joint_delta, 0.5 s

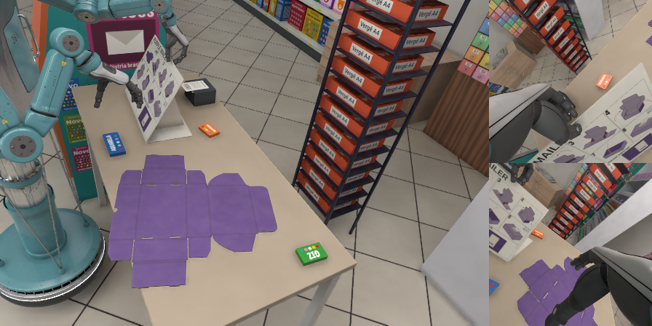R joints 16 15 -22 141 4 -114 28, 372 -170 299, 0 0 -100, 100 0 0, 96, tips 15 -12 123, 21 106 124, 4 106 125. L joints 60 14 -37 63 31 -93 31, 587 189 266, -34 -5 -94, -93 -13 34, 15, tips 16 -33 123, 21 -61 125, 4 -64 125. Torso joints 443. Base. Camera 387 -1148 897, 31 70 -64, 95 -29 13

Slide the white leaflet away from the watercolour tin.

L484505500516498502506504t499504502i500498501m500501501
